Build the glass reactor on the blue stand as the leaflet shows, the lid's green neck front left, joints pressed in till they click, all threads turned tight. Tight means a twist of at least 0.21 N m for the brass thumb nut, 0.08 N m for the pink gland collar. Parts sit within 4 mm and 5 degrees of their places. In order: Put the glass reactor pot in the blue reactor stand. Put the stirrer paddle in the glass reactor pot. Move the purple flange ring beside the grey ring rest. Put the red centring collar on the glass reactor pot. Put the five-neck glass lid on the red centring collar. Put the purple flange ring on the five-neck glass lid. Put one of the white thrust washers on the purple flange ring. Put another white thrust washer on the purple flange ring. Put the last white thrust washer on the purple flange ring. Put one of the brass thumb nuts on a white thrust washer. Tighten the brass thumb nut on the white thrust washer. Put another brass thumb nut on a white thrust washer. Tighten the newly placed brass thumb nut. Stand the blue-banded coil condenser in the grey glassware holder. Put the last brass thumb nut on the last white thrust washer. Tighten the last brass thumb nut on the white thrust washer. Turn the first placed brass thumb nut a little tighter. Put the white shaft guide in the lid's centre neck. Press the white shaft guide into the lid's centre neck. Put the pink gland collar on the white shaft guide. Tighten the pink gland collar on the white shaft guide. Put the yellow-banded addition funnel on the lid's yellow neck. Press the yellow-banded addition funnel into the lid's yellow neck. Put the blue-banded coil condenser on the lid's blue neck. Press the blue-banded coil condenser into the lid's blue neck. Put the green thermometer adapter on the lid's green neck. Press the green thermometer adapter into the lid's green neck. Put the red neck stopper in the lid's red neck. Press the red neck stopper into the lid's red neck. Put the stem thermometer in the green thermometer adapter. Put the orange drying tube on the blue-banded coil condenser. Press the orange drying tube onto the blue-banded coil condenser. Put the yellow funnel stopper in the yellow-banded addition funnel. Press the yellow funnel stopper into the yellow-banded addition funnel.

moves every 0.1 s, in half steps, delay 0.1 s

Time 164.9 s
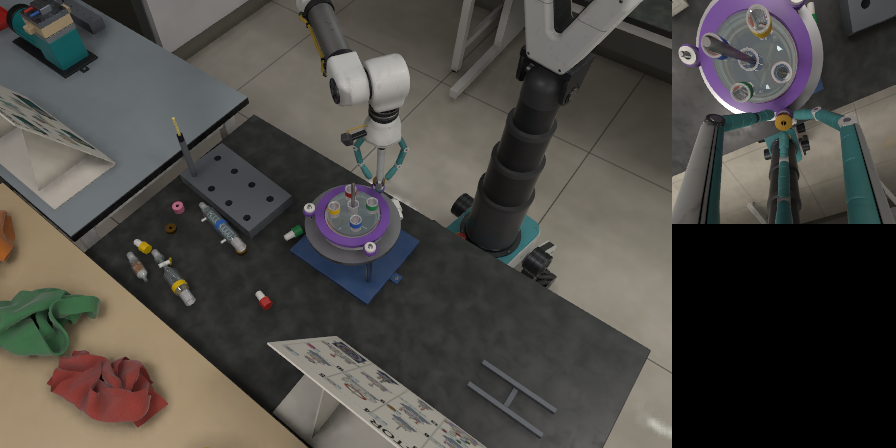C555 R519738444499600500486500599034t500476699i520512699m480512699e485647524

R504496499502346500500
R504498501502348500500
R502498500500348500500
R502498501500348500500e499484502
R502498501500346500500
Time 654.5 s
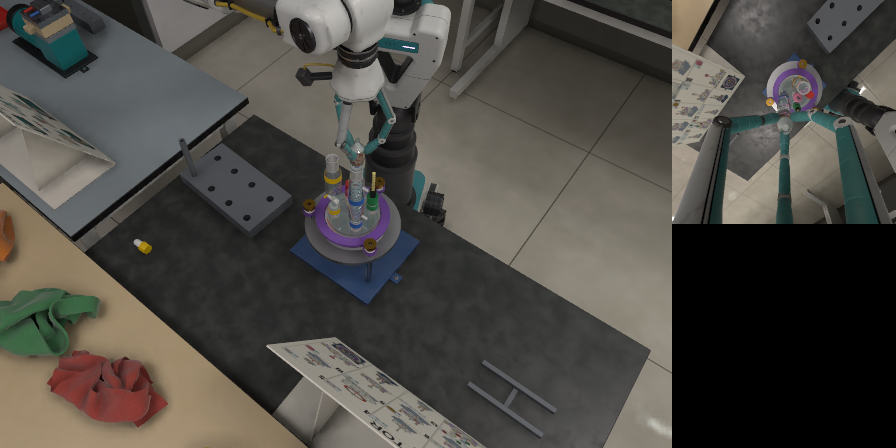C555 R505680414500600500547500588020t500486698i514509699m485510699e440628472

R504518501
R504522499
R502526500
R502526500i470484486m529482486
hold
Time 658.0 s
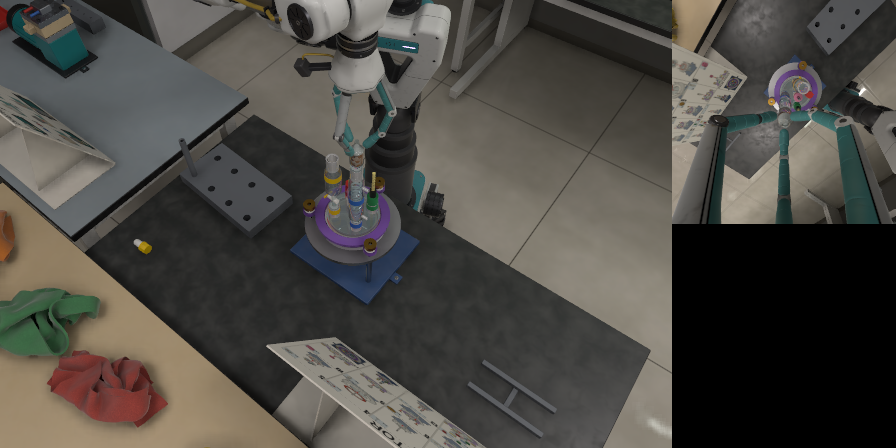C555 R503673414499600499547501588028t500479699i518510699m482510699e442626473

R432476500503500512500e487494515
R418502504507500513500e475502516
R403536507510502516500
R391568508511502518500
R385592508511504520500e444522524
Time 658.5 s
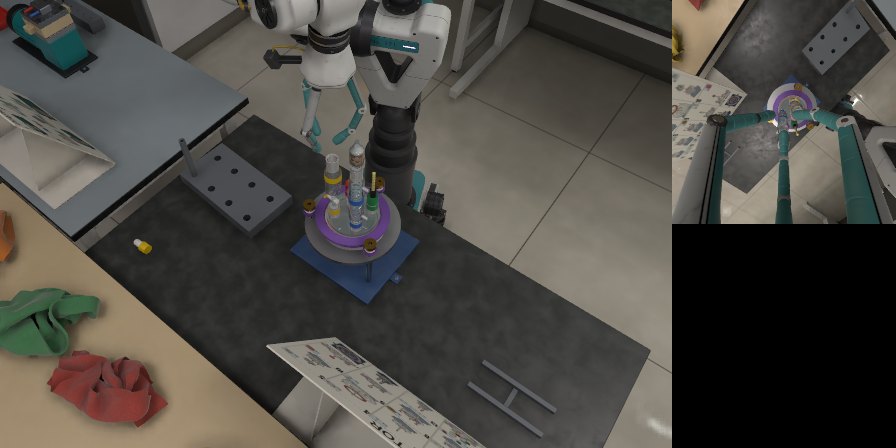C555 R486674414490599503547502588030t500478699i519511700m481511700e436626476

R381606509511504520500e444524524
R381612511513504519500e446528522
R384616512513504519500
R381618511513504519500
R383618510511504520500
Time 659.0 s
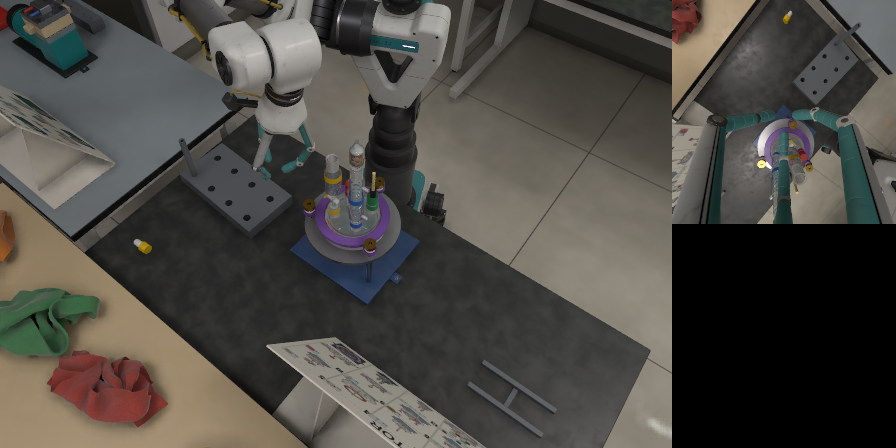C555 R461696416478597512549500587030t500478699i519511700m481511700e426632480

R384618512511504520500
R384618512509504520500
R384618512511504520500
R381618511511504520500
R381618511511506520500
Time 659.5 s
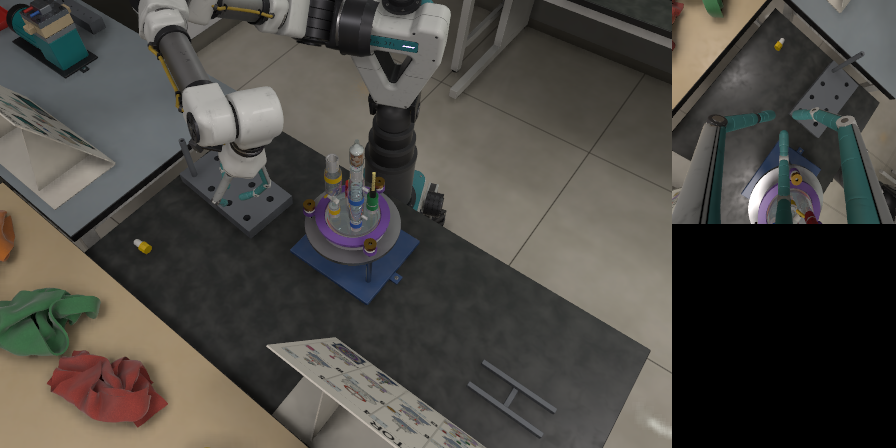C555 R436720418466592520552501585030t500478699i519511700m481511700e416643480

R382618513511506520500
R382618513511506520500
R384618514511504520500
R382618515511504520500
R382618515511504520500
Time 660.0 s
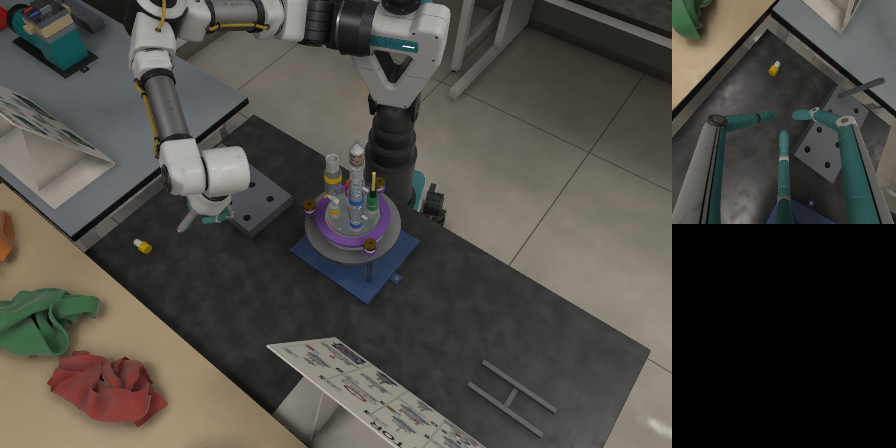C555 R412743421455585529555500583030t500478699i519511700m481511700e411654478

R382618515511504520500e475588483
R385616516513504518500e475596483
R395608518512504516500
R410594520510504514500e485578489
R434568516e486564495
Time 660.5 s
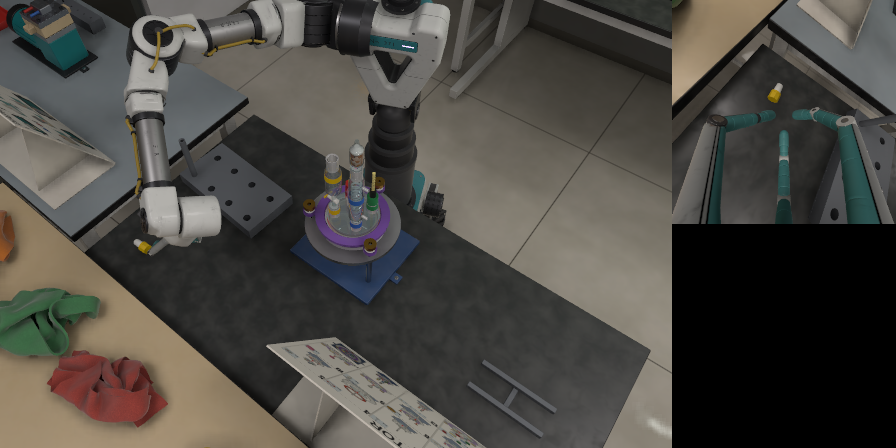C555 R389765425448576538558499581030t500478699i519511700m481511700e407670475

R456546515e484552504
R476524510501500504500
hold
hold
hold
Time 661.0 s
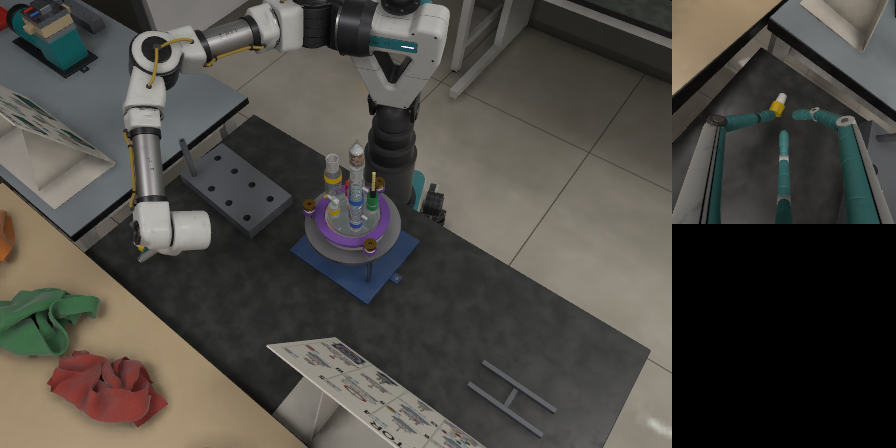C555 R383772426446574539559500581030t500478699i519511700m481511700e405676476

R502498501
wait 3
Rt500491500i494496500m506497500
hold
Rt500491500i493496500m506496500
Rt500491500i493496500m507496500
Rt500491500
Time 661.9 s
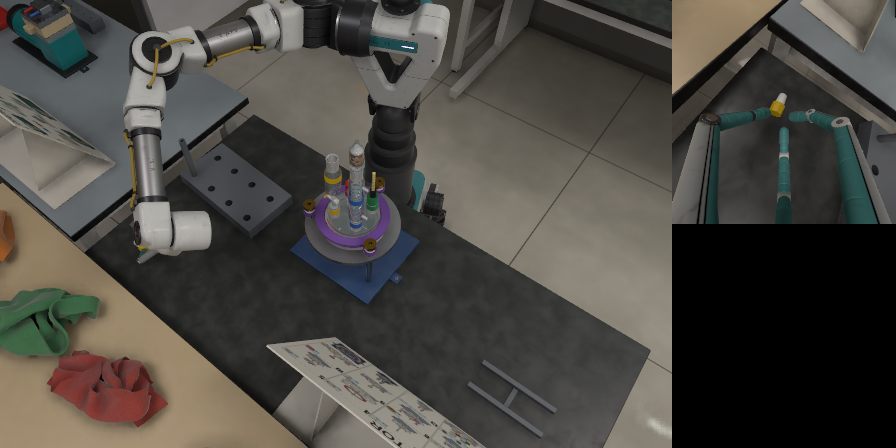C555 R383772426446574539558500581027t500468699i512507700m488507700e405676476

Rt500493500
hold
hold
hold
R498506507500498500500
R490518511
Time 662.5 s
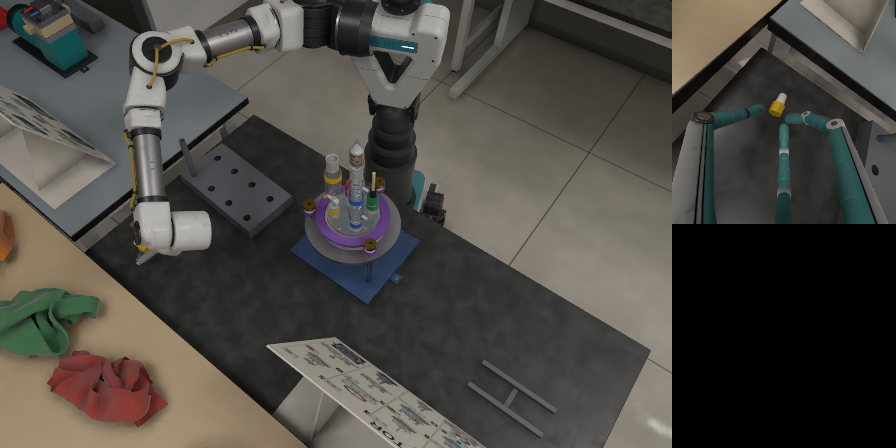C555 R383772426446574539558500581025t500460699i507504700m492504700e405676476

R482528517
R478532520500498500500
R478528518e485530516
R483522516e485532516
R490514511
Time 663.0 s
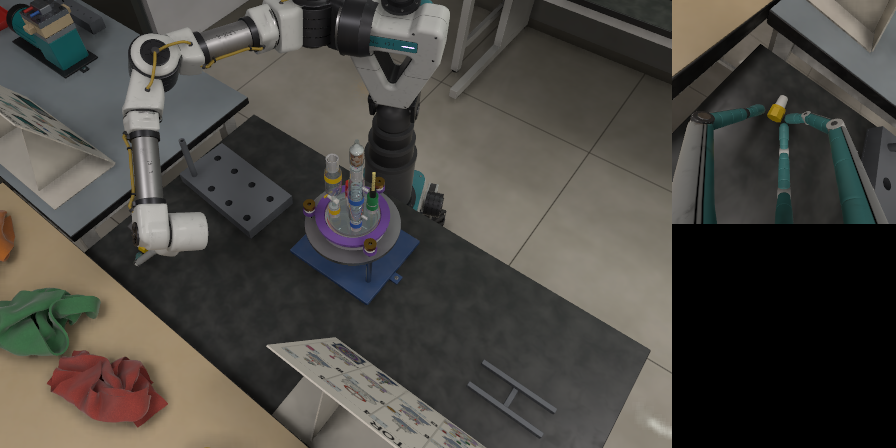C555 R379778429445574539557500582025t500460699i507504700m492504700e403680478

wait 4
R502496501
hold
R502494501
hold
hold
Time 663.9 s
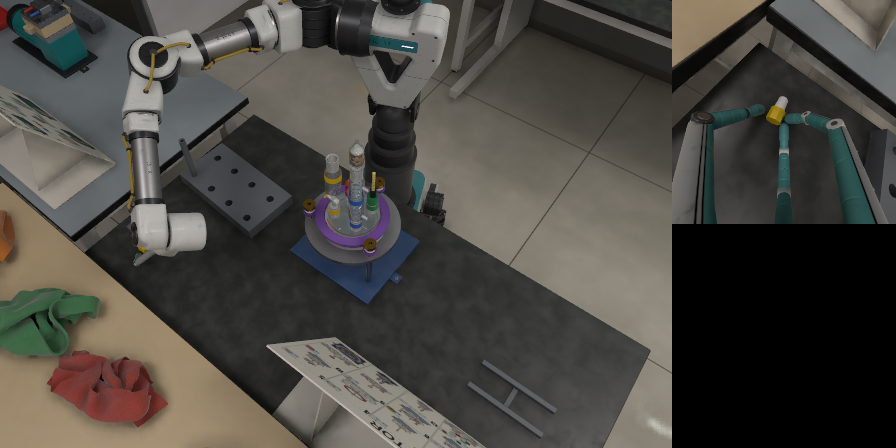C555 R378779430445574539557500582025t500460699i507504700m492504700e402681479

hold
Rt500509500
Rt500507501
Rt500507501
Rt500507501
Rt500509500
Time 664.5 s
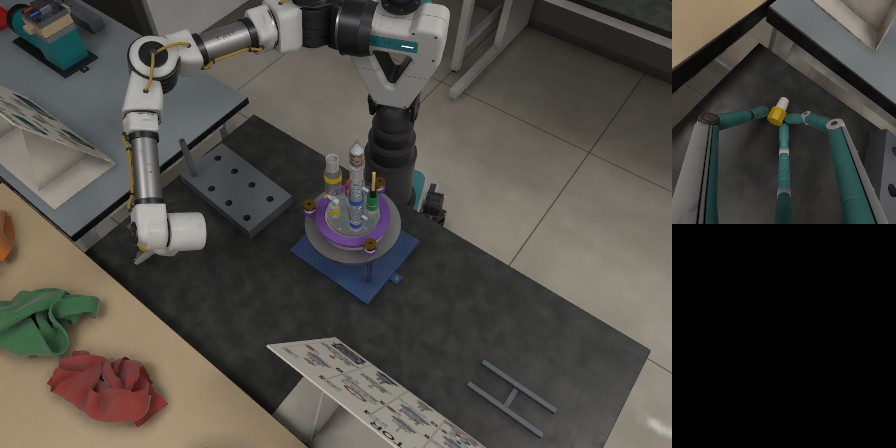C555 R378779430445574539557500582020t500468700i507504700m492505700e402681479

Rt500509500
Rt500510498m500498499
Rt500508499i501498499m500496499
Ri501497498m501493498
Rt500507499i501494498m502491498
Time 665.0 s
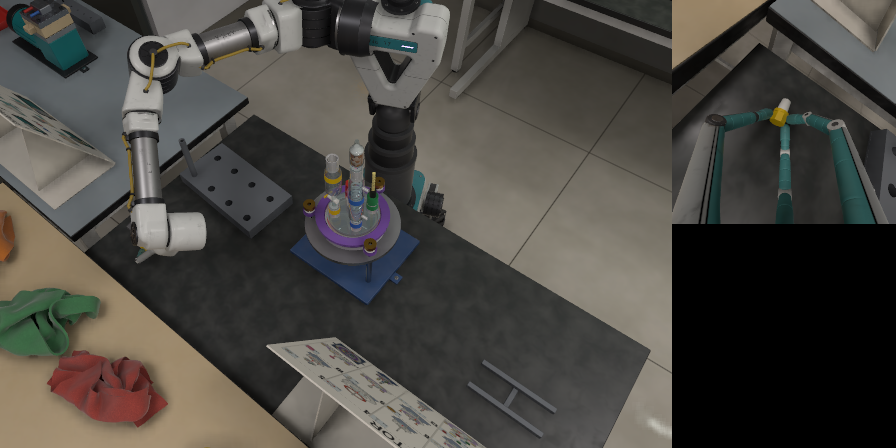C555 R378779430445574539557500582018t500474701i507506700m492507700e402681479

Ri501493498m502489497
Ri501492499m503489497
hold
hold
R504488499
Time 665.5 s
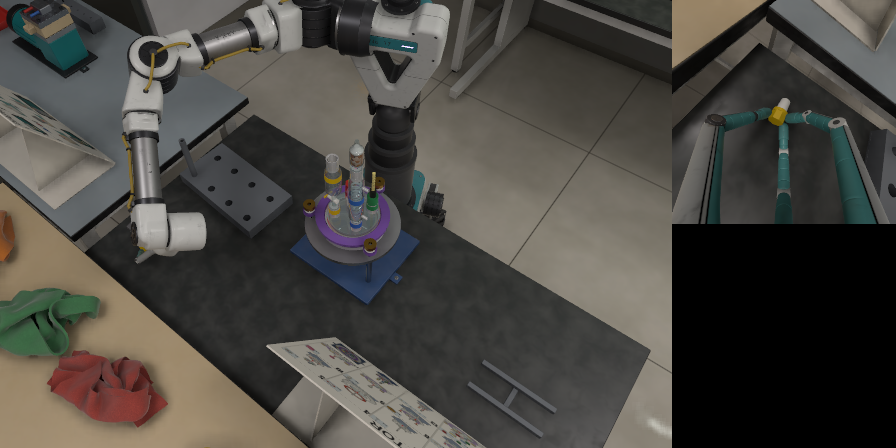C555 R378779430445574539557500582017t500472702i509503699m493503699e402681479

R507478496
R513462493
R519454493
R528448495497500495500
R540444496495498489500
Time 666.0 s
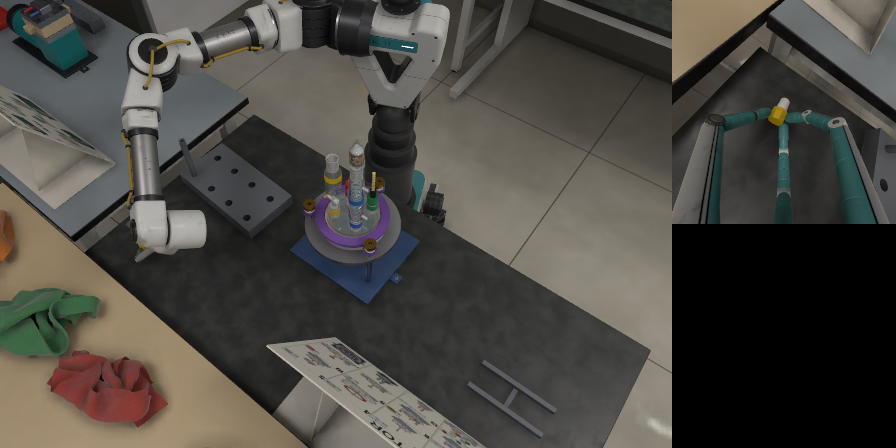C555 R380774429445574538557500582017t500472702i509503699m493503699e402678480

R557436498493498479500
R570428501491498473500
R566434502491498473500
R552448504493498479500
R533468502
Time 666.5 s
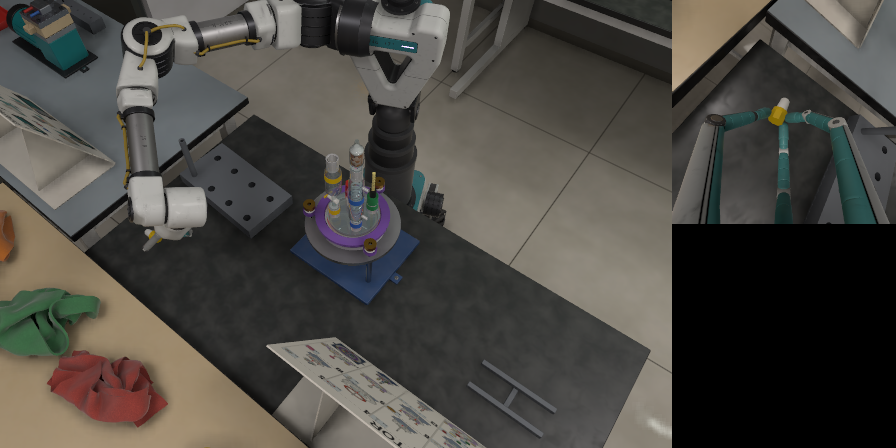C555 R391762428456583533556496583017t500472702i509503699m493503699e399673486

R519482502
hold
R504494501500500498500
hold
hold
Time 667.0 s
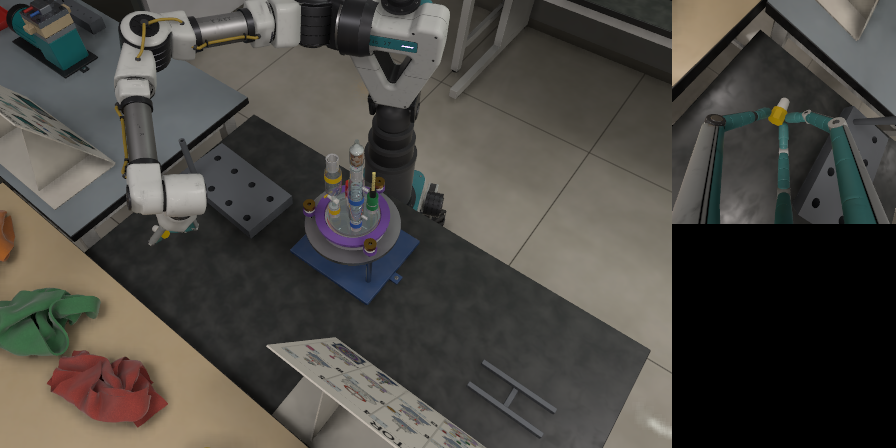C555 R394760428459585532555495583017t500472702i509503699m493503699e399673487

R511490501497500497500
R523480502496500493500
R544460502494498483500
R565440503490498476500
R587418503486496466500
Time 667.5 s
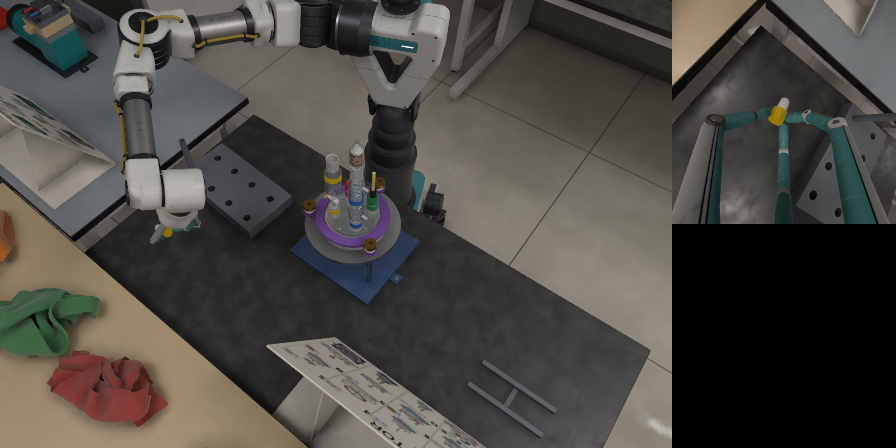C555 R398757428464588530554494584017t500472702i509503699m493503699e398671490

R606400503482494459500e485478547
R616392504480494453500e485480547
R623388505479492449500e489482546
R625386504479492449500e488488542
R625386504479492449500
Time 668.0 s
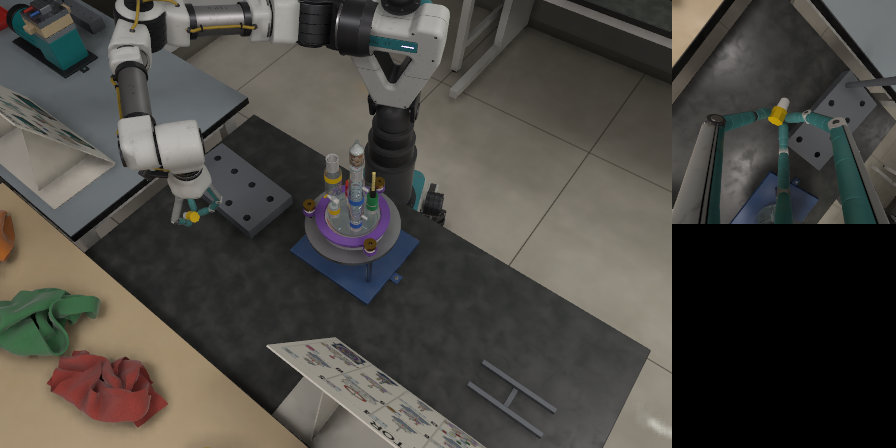C555 R421739427490598517548490587017t500472702i509503699m493503699e395667499

R625386504477494450500
R625390504477494450500
R625390504475494450500
R625390506475492450500
R625390506475492450500
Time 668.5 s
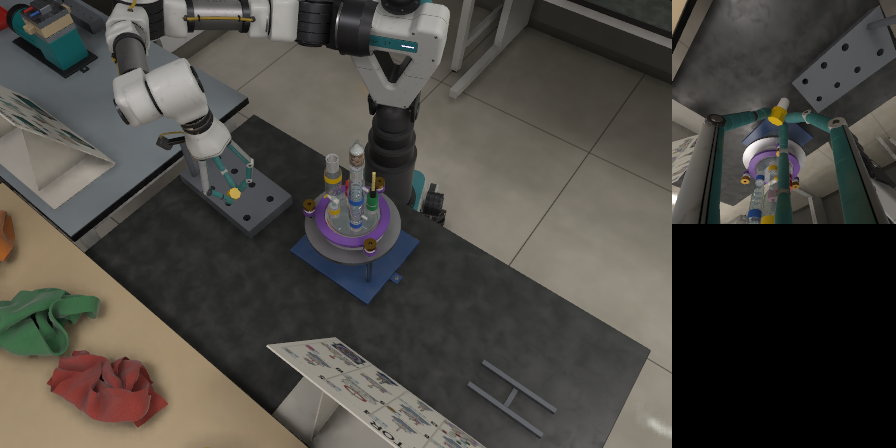C555 R447717427522598501541490591017t500472702i509503699m493503699e394667504

R625392506475494450500e492504525
R625394504473494451500
R625396504474494453500
R618400504474494455500
R610410504475496459500
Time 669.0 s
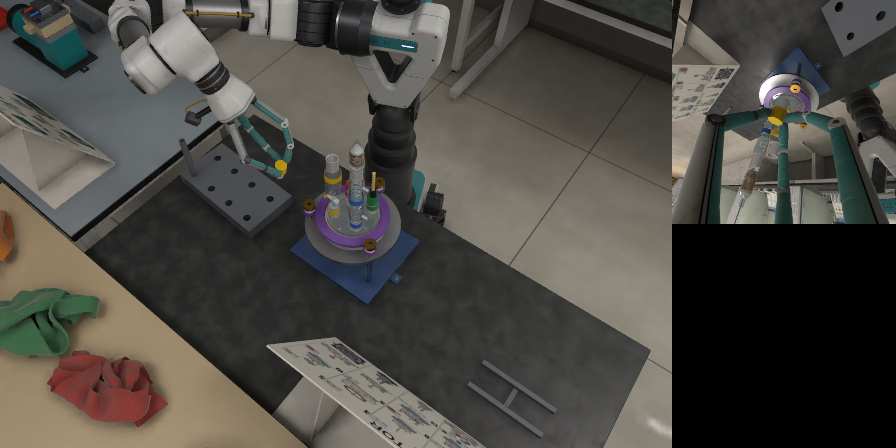C555 R473696426552585487534494594017t500472702i509503699m493503699e393667507

R596422503479496464500
R579436503482498469500
R558456502486498477500
R540478503
R521500503
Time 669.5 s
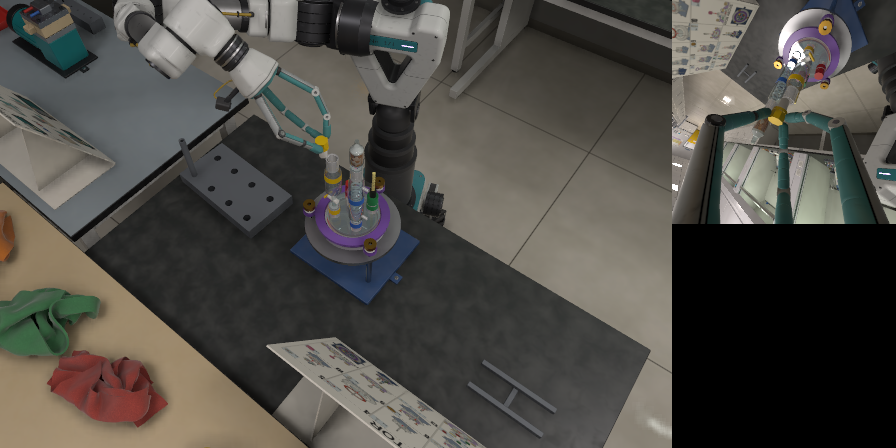C555 R491681426569569478531500595017t500472702i509503699m493503699e393668507

R511514501
R506514501499500496500
R504510501
hold
hold
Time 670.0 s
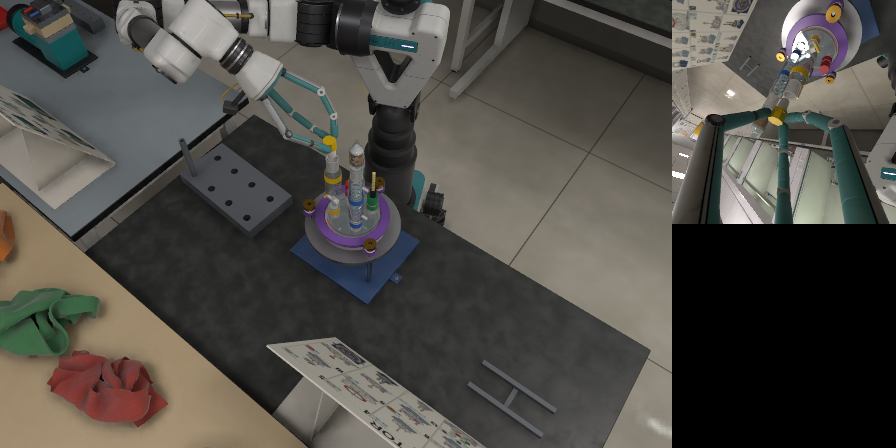C555 R493683426571567477531500595017t500472702i509503699m493503699e392670507

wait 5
R502500501
hold
hold
R505500505499500506500
R508498506499500513500e504480501
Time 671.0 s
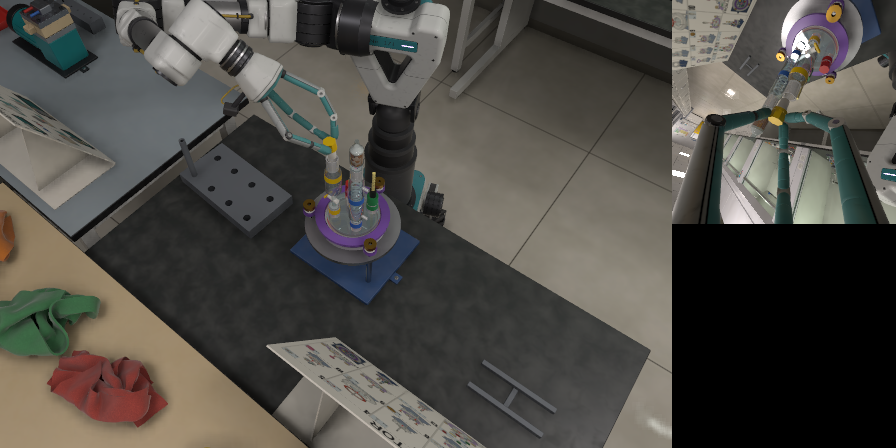C555 R493684426571567477531500595017t500472702i509503699m493503699e392670507

R510498506498500517500
R510498506498500517500
R508498506499500513500
R505500505
hold
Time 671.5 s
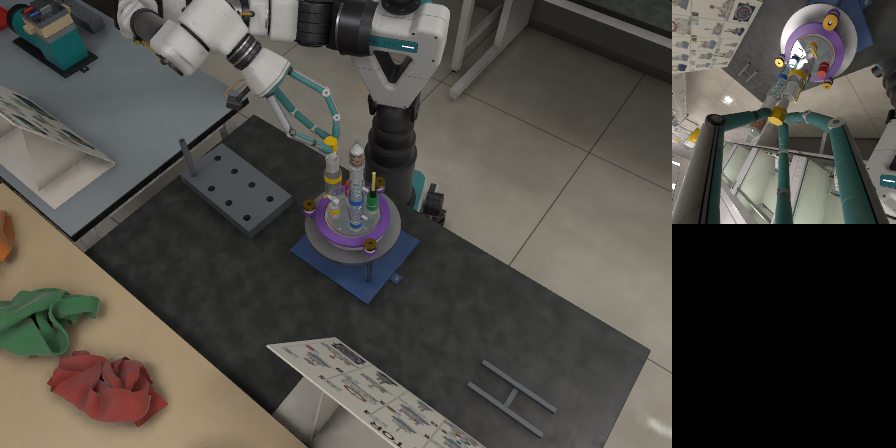C555 R493684427564573477531504595017t500472702i509503699m493503699e394665506

hold
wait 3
R504502501
R504508501
R504514501
R502518501
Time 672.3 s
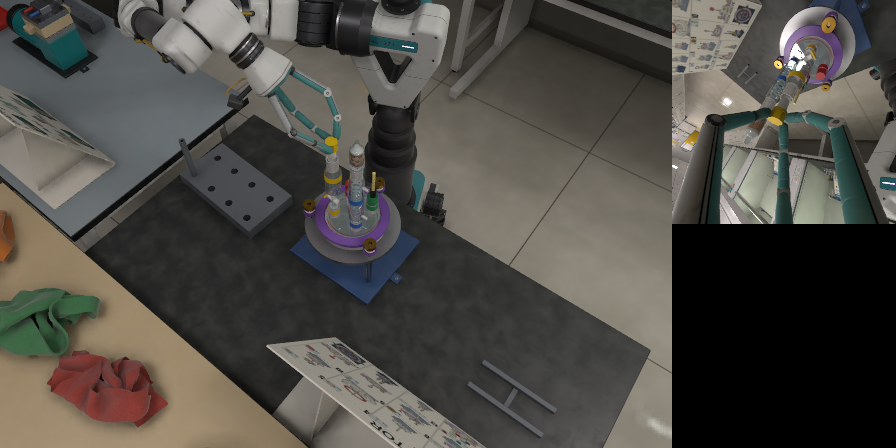C555 R493685427564573477531504595017t500472702i509503699m493503699e394666506

R502522501
R502526501
R502524501
R502520501
hold
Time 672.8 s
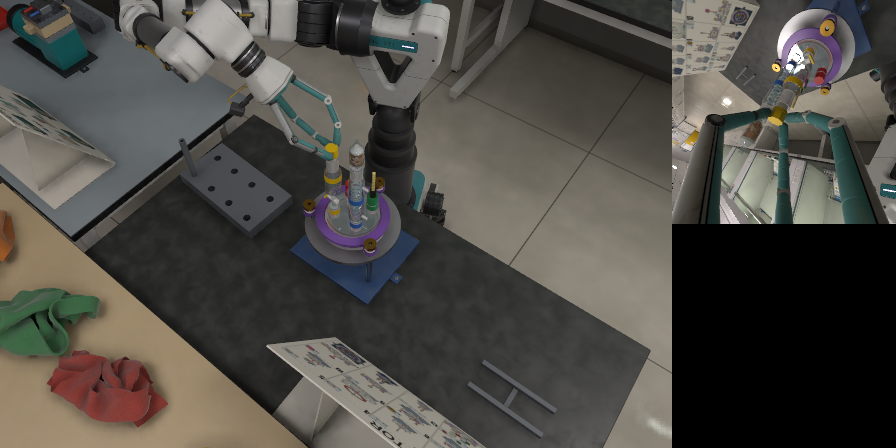C555 R493690427564573477531504595017t500472702i509503699m493503699e393668507

hold
hold
hold
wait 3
Rt500492500i504502500m494504500
Ri505503500m495503499
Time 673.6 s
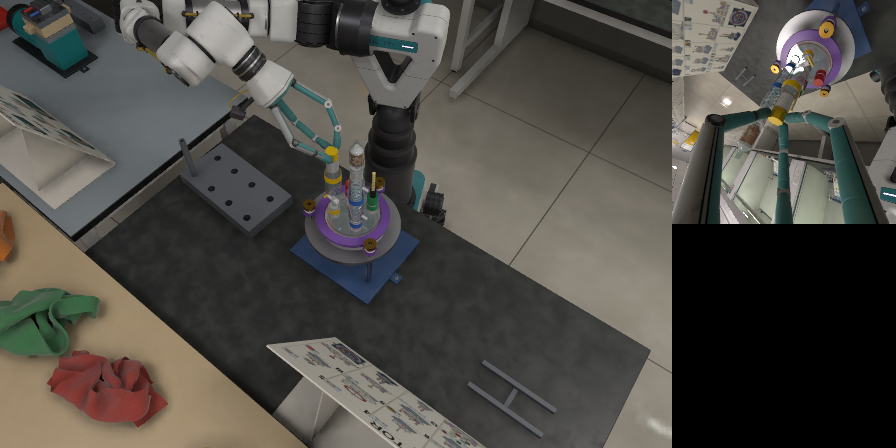C555 R493691427564573477531504595017t500471702i509503699m493503699e393668507

Rt500492499i507504500
Rt500493499i502502500m498502500
Rt500498499i498501501m499501502
Rt500501499m500500502
Rt500503499m501500501
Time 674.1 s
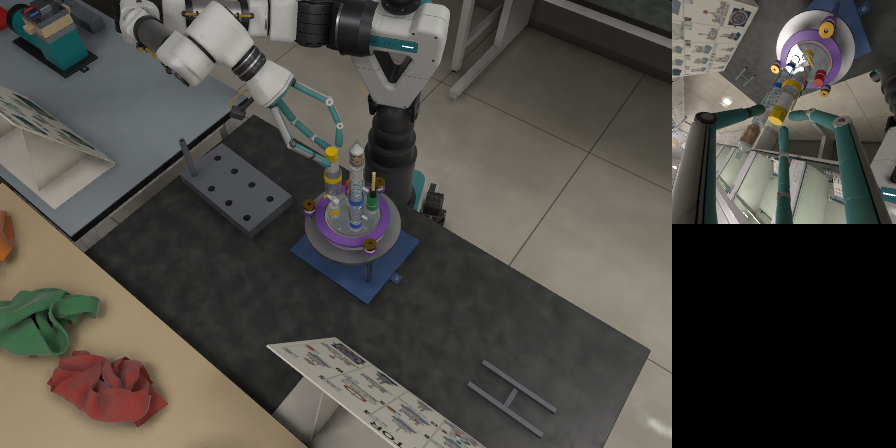C555 R493691427564573477531504595033t500461701i513507699m488507699e393668507

hold
Rt500502500
Rt500501500
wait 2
R499492502t500506500i508505500m491505500
R493482504t500512500
R485470506t500503499i503502499m497502499
R483464504500498502500t500504498i492495497m508495497
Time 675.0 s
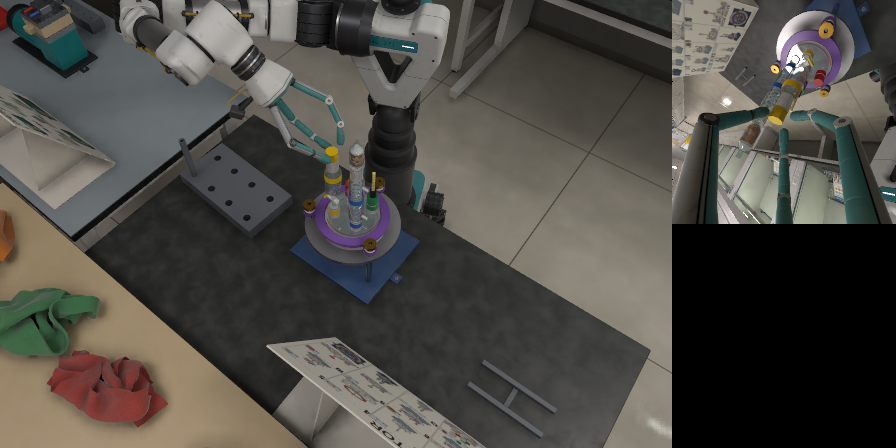C555 R492690427564573477531504595035t500472700i519511700m481511700e393668507

R488468503503498512500t500508496i479488493m521488493
R500476498505496521500t500515495i479488491m521488491
R511484493509494537500t500498502i511506503m489506503
R520488489512490549500t500497504e556416425
R527488485515488560500e580394408
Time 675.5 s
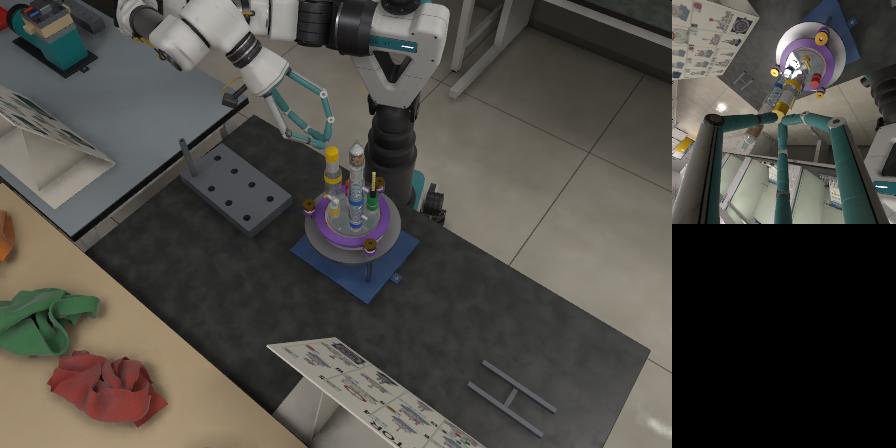C555 R490686427555581481527504596016t500478698i510504696m490505696e397659500

R529490483517486568500
R531490482519486569500
R529492483518486566500i500501500
R523494486516488556500
R518498489513492544500
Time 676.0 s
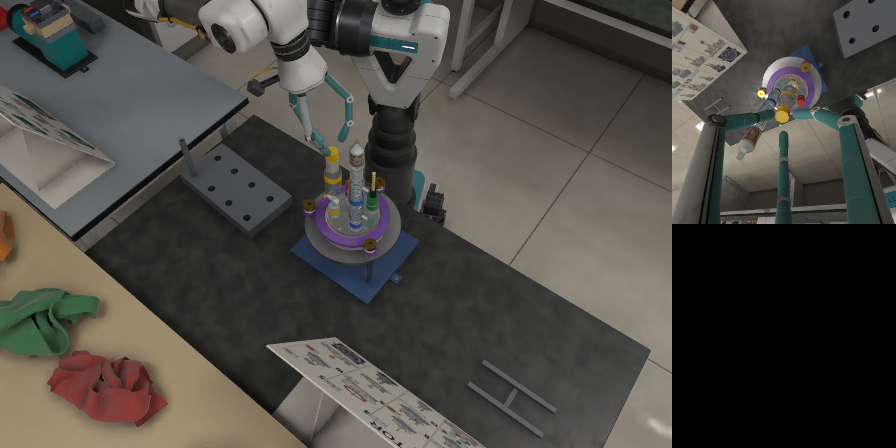C555 R493686424517598495517502599033t500477700i520511699m480511699e418639481

R511512495509494529500
R506526499
R502530501
R502526501
hold
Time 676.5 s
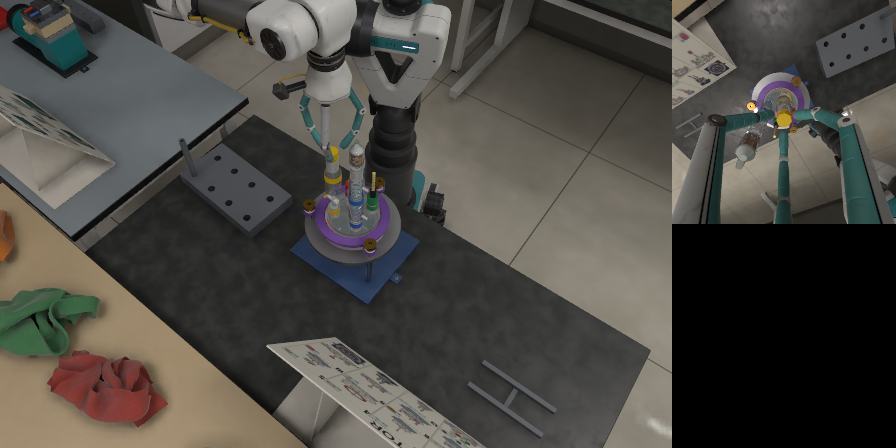C555 R493689424501600501513499599033t500477700i520512699m480511699e424637476

hold
R502502501
hold
hold
hold
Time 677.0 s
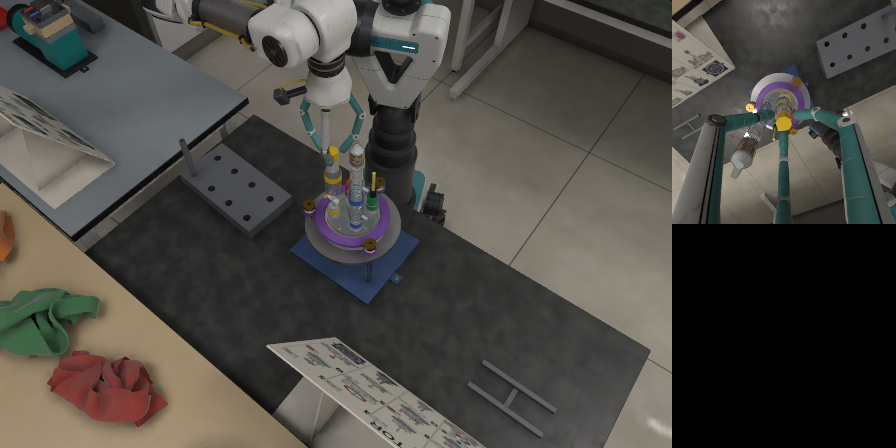C555 R493691424501600501513499599033t500477700i520512699m480511699e424637476

hold
Rt500506500i496497500m504498500
hold
Rt500506500i496498500m504498500
Rt500506500i496498500m504498500
Rt500506500i496498500m504498500
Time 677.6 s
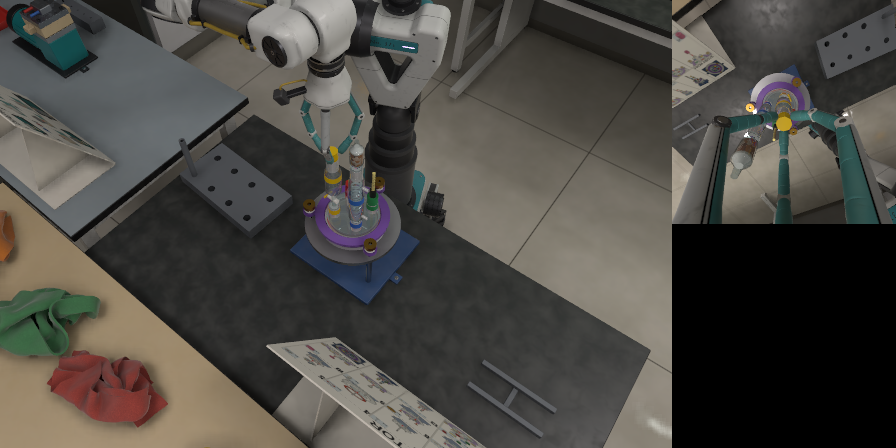C555 R493691424501600501513499599022t500484700i515509700m484509700e424637476

Rt500501499i499500500m501500500
Rt500510496i489493496m511493496
Rt500519492i478487490m523486490
Rt500526490i469482485m531481485
Rt500525490
hold
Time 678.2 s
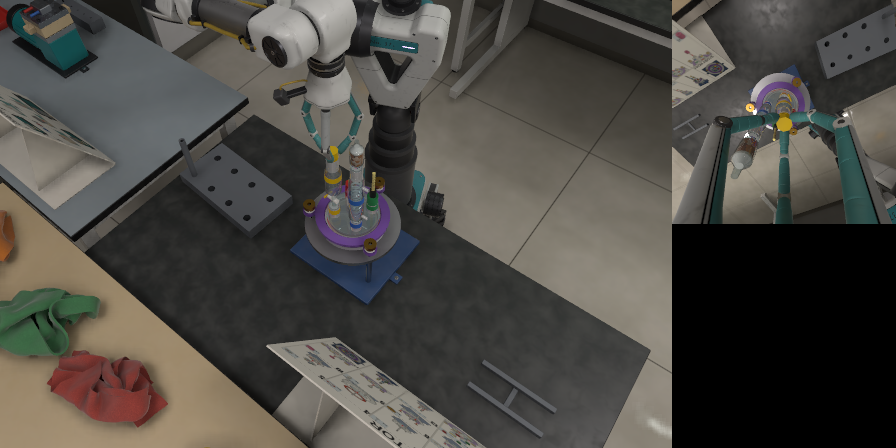C555 R493691424501600501513499599018t500486699i513509699m486509699e424637476

R504498501i472481486
R504500501
R504506501
R504512501
R504518501
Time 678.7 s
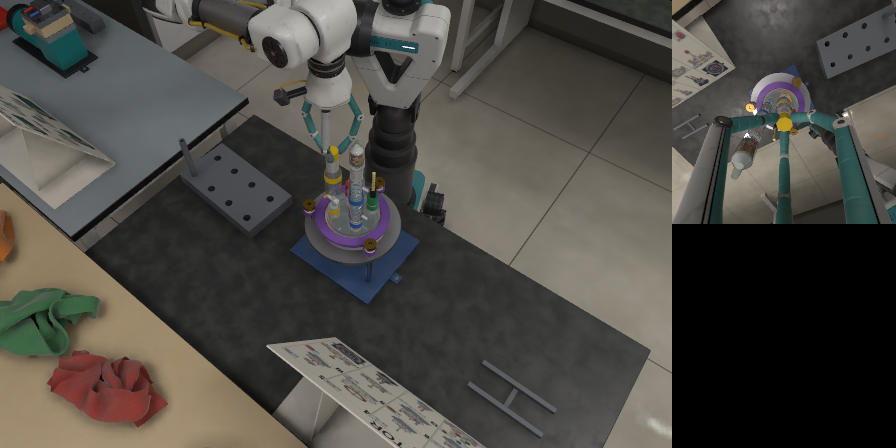C555 R493691423501600501513499599018t500486699i513509699m486509699e424638476

R504522501
R502526501500500502500e492506502
R502528501
hold
hold
